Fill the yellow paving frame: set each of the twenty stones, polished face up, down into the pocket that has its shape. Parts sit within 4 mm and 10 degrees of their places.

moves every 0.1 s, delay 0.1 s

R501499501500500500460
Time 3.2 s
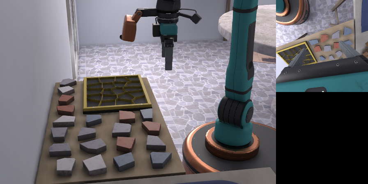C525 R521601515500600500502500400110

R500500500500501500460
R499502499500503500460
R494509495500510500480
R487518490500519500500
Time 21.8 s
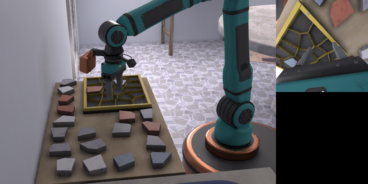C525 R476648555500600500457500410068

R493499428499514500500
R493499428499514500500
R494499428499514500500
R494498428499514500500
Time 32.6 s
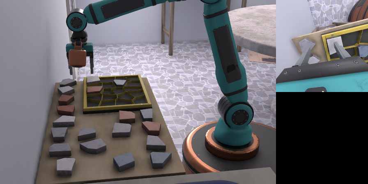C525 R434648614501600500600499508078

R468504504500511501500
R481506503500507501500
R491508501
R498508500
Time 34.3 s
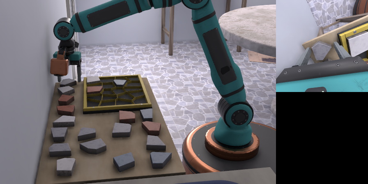C525 R423658615500600500600500495078

hold
hold
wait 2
R500490500
R501481500
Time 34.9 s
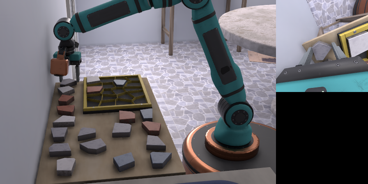C525 R423658615500600500600500495063

R503472499500499500500
R508469496500496500500
R518473488500489500500
R531480479500481500500
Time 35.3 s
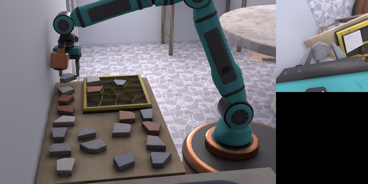C525 R423651615500600500600500496063

R544488469500473500500
R553493463499468500500
R557497461499465500500
R559498460499464500500
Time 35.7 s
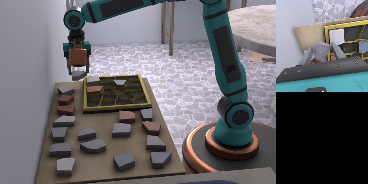C525 R435645607500600501598500522063

R559499459500464500500
R559499459500464499500
R559499459500464499500
R557499461499465499500
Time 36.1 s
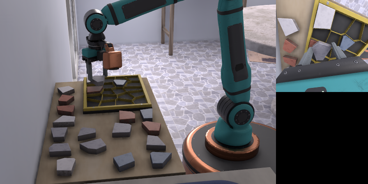C525 R460645590499600501573500568063

R552500465499468499500
R543502471499474499500
R529504480500482499500
R516506489500490500500
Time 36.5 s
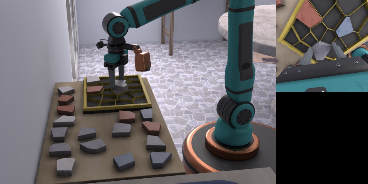C525 R477645578500600500543500590063

R507506496
R502505499
R501502500
hold
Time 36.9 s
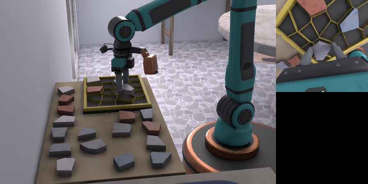C525 R483648574500600500531500595063

R501499501
hold
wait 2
R501504500
R501509500
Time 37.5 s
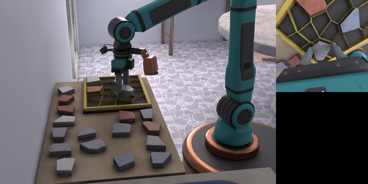C525 R483648574500600500531500595063

R501512500
R501511501
R501509501
R501506501
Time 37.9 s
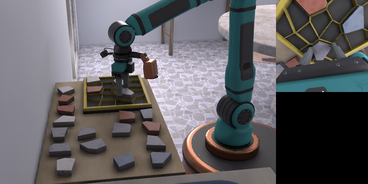C525 R483653574500600500531500595063

hold
hold
hold
R500499500500499500510
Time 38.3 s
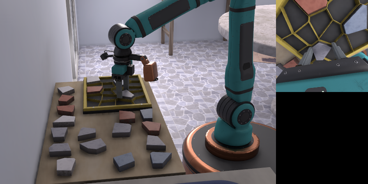C525 R483655574500600500531500595063

R500499500500499500509
hold
hold
R501498501
R501494501
